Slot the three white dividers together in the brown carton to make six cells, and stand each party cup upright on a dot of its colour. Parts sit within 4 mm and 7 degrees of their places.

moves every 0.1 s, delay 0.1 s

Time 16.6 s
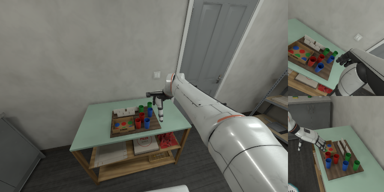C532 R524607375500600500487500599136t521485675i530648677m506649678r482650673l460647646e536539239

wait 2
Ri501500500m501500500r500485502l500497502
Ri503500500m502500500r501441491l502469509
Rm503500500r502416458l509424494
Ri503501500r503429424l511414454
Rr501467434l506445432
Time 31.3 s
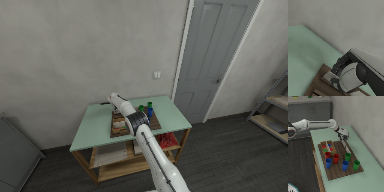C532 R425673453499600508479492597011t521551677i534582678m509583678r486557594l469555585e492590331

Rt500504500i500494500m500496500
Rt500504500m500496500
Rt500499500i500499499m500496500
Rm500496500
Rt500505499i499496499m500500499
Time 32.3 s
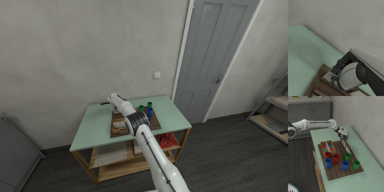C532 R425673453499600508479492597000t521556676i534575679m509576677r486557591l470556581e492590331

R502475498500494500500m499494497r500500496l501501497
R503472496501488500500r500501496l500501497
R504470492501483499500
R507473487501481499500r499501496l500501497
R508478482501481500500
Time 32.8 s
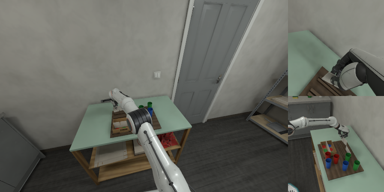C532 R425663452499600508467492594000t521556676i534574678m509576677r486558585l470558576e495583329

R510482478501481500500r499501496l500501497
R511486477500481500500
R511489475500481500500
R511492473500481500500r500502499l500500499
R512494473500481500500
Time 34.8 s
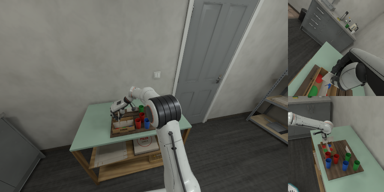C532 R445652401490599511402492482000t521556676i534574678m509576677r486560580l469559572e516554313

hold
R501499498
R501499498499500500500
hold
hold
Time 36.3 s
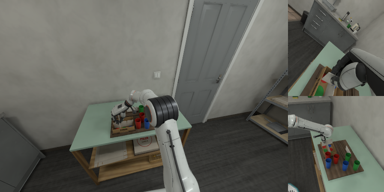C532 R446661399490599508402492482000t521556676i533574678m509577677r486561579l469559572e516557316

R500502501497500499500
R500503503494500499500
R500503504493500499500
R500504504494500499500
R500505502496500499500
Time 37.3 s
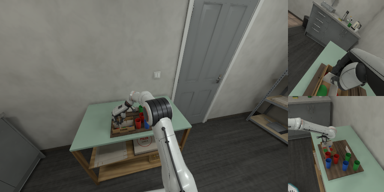C532 R446667400493600497402492483000t521556677i533573678m509577677r486561579l469559572e514564323

R501510499
R501508499
R501506499
R501504499
hold
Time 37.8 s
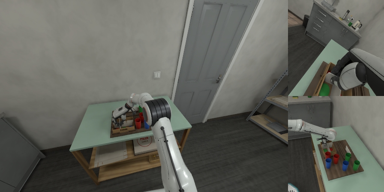C532 R446672400493600497402492483000t521556677i533573678m509577677r486561579l469559572e513566325

hold
Rt503513496i499492497m500496498
Rt501504499i500497499m500498499
Rt500499500i500501500m500501500
Rt500499500i499502500m500501500
Rt500498500i499502500m500502500
Rt500498500i499502500m500503500
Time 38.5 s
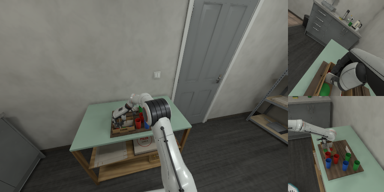C532 R446673400493600497402492483001t520554677i533575679m509578678r486561579l469559572e513566325

Rt500495500i500507500m500506500r500499502l500499502
Rt501495500i500509500m500506500
Ri501507500m500503501r500497509l500499506
Rr500498506l502496506
R501498500r500496506l502498508
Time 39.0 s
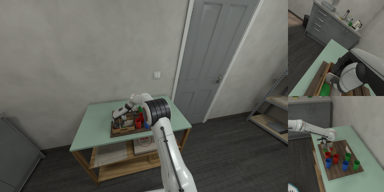C532 R446673400493600497402492483015t521548677i533584678m509585678r486558585l468558576e513566325

R501492500r500498505
R501485500500501500500t500499500i500501500m500502500l500501504
R502477501500506500500r500500503l500500503
R503475504500513500500r500501502
R504479512500517500500r500501502
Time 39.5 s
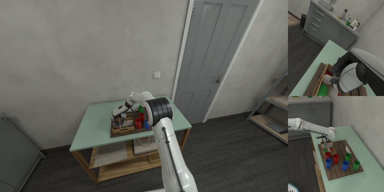C532 R446666401493600497401492489017t521547677i534585678m509586678r486556592l470556584e514563323

R506486519501518500500
R507493524501518500500
R508497525501518500500
R508499527501518500500
R508499527501518500500
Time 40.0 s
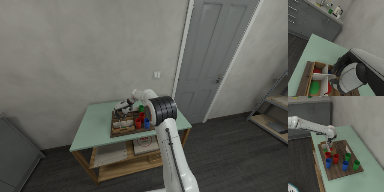C532 R449661413493600500403493522017t521547677i534585678m509586678r486557593l470556585e516559319

R507499527501518500500
R507499526502519500500
R507499527502519500500
R507499526502518500500
R508500526501518499500
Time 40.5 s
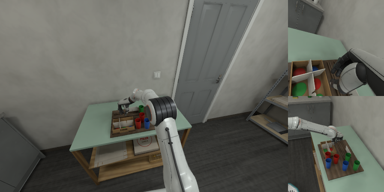C532 R452661428493600502416493554017t521547677i534585678m509586678r486557593l470556585e517561321

R508499527501519499500
R507499527502518499500
R506500526502518499500
R506499526502518499500
R507499527502519499500
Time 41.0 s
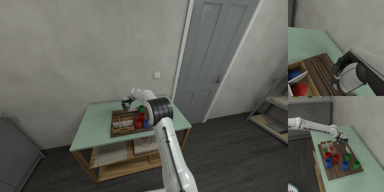C532 R456661441495600504437493577017t521547677i534585678m509586678r486557593l470556585e515564323

R507500527501518499500
R507501527501518499500
R507502526502518499500
R506502523502516499500
R504502517502512499500
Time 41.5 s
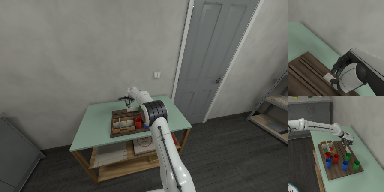C532 R459662456497600506466493594017t521547677i534585678m509586678r486557593l470556585e511571328

R503503511501508499500
R503502504501504499500
hold
R501498499
hold
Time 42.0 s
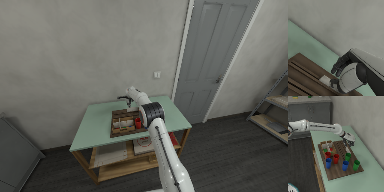C532 R460663461498600507478493597017t521547677i534585678m509586678r486557593l470556585e509575331

hold
hold
R501505499
R501511499
R501519499
R501521499
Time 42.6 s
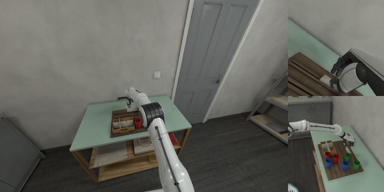C532 R460666461499600507478493597017t521547677i534585678m509586678r486557593l470556585e509576332

R501518499
R501511499
R501503499
hold
hold
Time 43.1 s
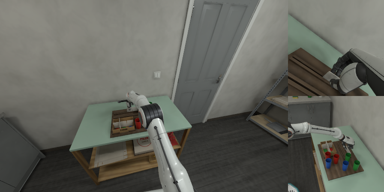C532 R460674461499600507478493597017t521547677i534585678m509586678r486557593l470556585e508579333

Rt500504500i500496500m500496500
Rt500506500i500494500m500494500
Ri500493500m500494500
Rt500505499i500493499m500494499
Rt500505500i500493500m500494500
Ri500495500m500494500
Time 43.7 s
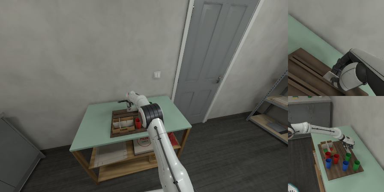C532 R460674461499600507478492597004t521553677i534578678m509579678r486557593l470556585e508579333

Rt500502499i499498499m500499499
Rt501508496i498496497m500497497r500501498l501500498
Rt502515494i498494497m499495496r500500496l501500496
Rt502516494i498492497m499494497r500500496
R501497499m499494497r500500496l501501496
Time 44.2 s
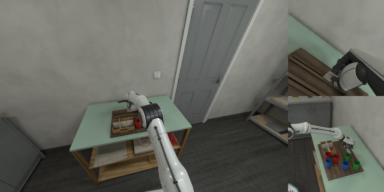C532 R460674461499600507478493597000t521556676i533575678m509576677r486557591l470556583e508579333

R501491499r499500496l501501496
R501483499500499500500r499500496
R501475498500494500500r500501496l500501497
R502472496501488500500r500501496l500501497
R502472491501484499500
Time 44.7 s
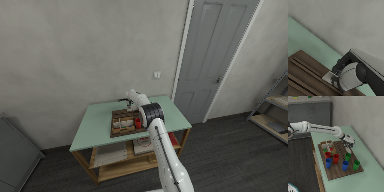C532 R460669461499600507476492597000t521556676i533575678m508576677r486557586l470557577e509576332

R502474486501482499500r499501497l500501497
R501478481501481500500
R502482477501481500500
R502486474500481500500r500502499l500501499
R502489472500481500500
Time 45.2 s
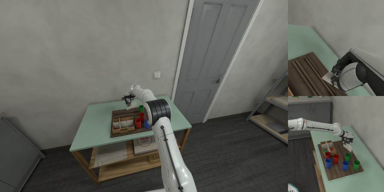C532 R461655453498599510445490583000t521556676i533575678m508576677r486558581l469559573e515567326

R502492472500481500500
R502495472500481500500r500502499
R502497470500480499500
R502498470500481499500
R502498470500481500500
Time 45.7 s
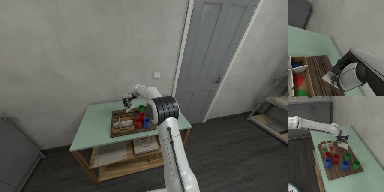C532 R461652439496599511419490558000t521556676i533575678m508576677r486561580l469560573e519560321

R502499470499481500500
R502500470499480499500
R502501470500480499500
R502500471500481499500
R502500470499481499500
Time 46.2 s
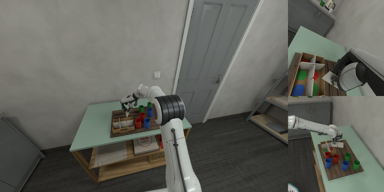C532 R461651425494599512405491530000t521556676i533575678m508576677r486561580l469560573e522556317

R502501470499481499500
R502501471500481499500
R502502472500481499500
R502503474499483499500
R501503480499487499500
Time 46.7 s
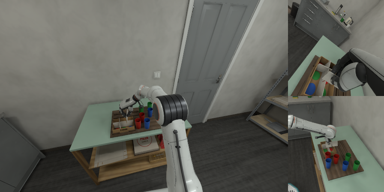C532 R462652409492599512401493492000t521556676i533575678m508576677r486561580l469560573e522554314

R501503488499492500500
R501502493499496500500
R501501497
hold
R501499499499500500500
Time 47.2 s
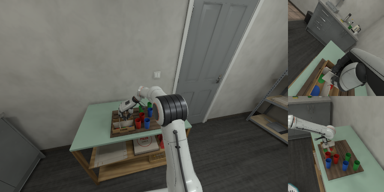C532 R462653403491599510403493478000t521556676i533575678m508576677r486561580l469560573e522554314

Rt501514495i498491496
hold
R501500499
R501503499500500501500
R501506499499499502500
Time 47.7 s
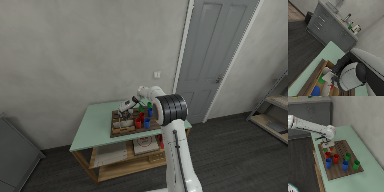C532 R462653403491599509403493478000t521556676i533575677m508576677r486561580l469560573e522554315

R501509499
R501510499
R501510499
R501510499
R501507498
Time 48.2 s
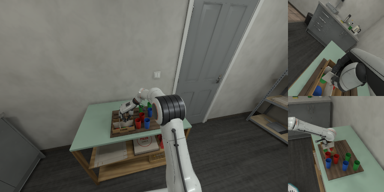C532 R462659402489599508403491478000t521556676i533575677m508576677r486561580l469560573e522556317

R501504497
R501502497
R501502498499500500500
R501503501496500499500
R501503503494500499500
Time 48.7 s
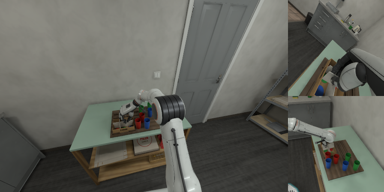C532 R462662402489599508403491478000t521556676i533575677m508576677r486561580l469560573e522557318

R500504504493500499500
R500504503494500498500
R500505502496501499500
R500505500
R501507500500500500500
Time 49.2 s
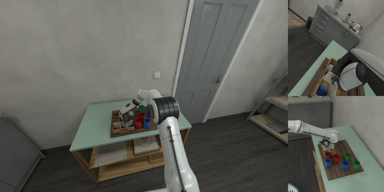C532 R461664403492600498403491479000t521556676i533575677m508576677r486561580l469560573e520563324

R501509499
R501510499
R501510499
R501510499
R501509499
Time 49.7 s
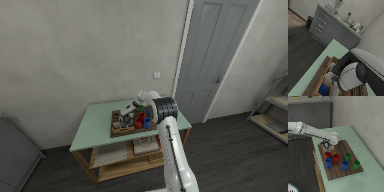C532 R461670403492600497403492479000t520556675i533575677m508576677r486561580l469560573e520565326

R501506499
R501504499
R501502499
hold
hold
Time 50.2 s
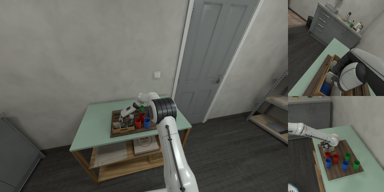C532 R461673403492600498403491479000t521556675i533575677m508576677r486561580l469560573e520566327

Rt501507498i499496499m500497499
Rt501500500i500499500m500499500
Rt500499500i500501500m500501500
Rt500499500i500502500m500502500
Rt500498500i500503500m500503500
Rt500498500i500503500m500503500
Rt500495500i500506500m500505500r500497504l501497503
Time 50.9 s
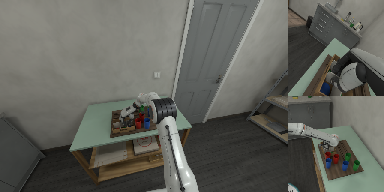C532 R462673403492600497403492479003t521553676i533578678m509579677r486561580l469560573e519566327

Ri500506500m500505500r500496505l500498504
Rr500497509l501497508
Rr500500506l500500505
R501496499r500500504l501500503
R501490499r500500503l501500502
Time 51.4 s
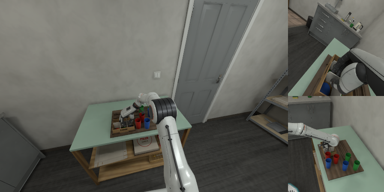C532 R462673403492600497403492479014t520549676i533584678m509584677r486558589l469557580e519566327

R501480499t501493500i500507500m500507500r500499504l501500502
R502469501t501488501i500512501m500512501l500500502
R509466506501500499500t501483501i500517501m500517501r500500503l500500502
R520471512500500498500t500483500i500517500m500517500
R530479519500500498500t500488500l501499502
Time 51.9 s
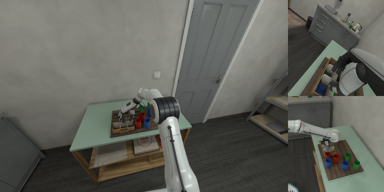C532 R464660405493600498403493479042t522535677i533599679m509599678r486557593l469556583e521562324

R536487524500500497500
R540493526500500497500
R541498526500500497500
R540500525501500497500
R537500524501500497500
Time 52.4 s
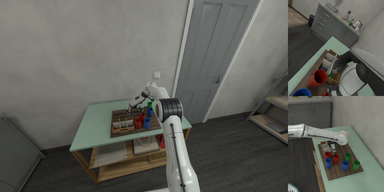C532 R484656419497600499402497479060t521526677i533607678m509607678r486557594l470555584e527568330

R530499519
R520500512501500498500
R511500506
R504499502
hold
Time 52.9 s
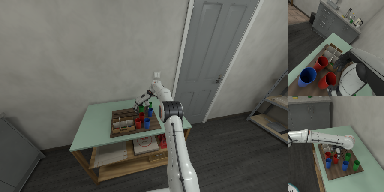C532 R496656427500600500402500479060t521526677i533607678m509607678r486557594l470555584e532576336

hold
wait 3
R499499499
hold
hold
hold
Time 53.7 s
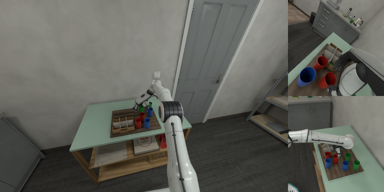C532 R496656427500600500402500479060t521526677i533607678m509607678r486557594l470555584e531576336

R501505498
R501511498
R501518499
R501521499
R501518499
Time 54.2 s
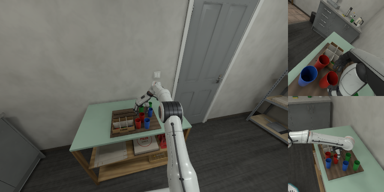C532 R496660427500600500402500479060t521526677i533607678m509607678r486557594l470555584e531577337

R501510499
R500503499
hold
hold
R501499499t500505500i500497500m500498500
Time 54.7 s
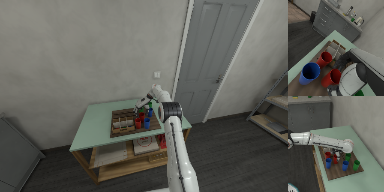C532 R496666426500600500402500479060t521526677i533607678m509607678r486557594l470555584e531579338

Rt500507500i500492500m500492500
Ri500489500m500489500
Rt500504500i500495500m500495500
Rt500500499i501500500m500501500
Rt500505499i500500499m500501499r500500499l500500499
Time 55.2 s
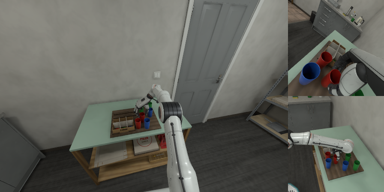C532 R496666426500600500402500479048t521530677i533599678m509600678r486557594l470555584e531578338

Rt501509499i500497499m500497499r500500496l500500496
Rt501509499i499495499l501500496
R500497499m500496499r500500496l501501496
R500491499i499494499m500495499r500500496l501501496
R500482499r500500496
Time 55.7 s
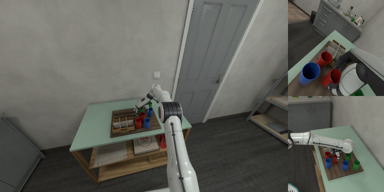C532 R496666426500600500402500479046t522533676i534600678m509600678r486557589l470556580e531578338

R501467499m500496499r499501496l500501497
R499454498r499501496l500501497
R491451494
R480455489r500501496l500501497
R467465483
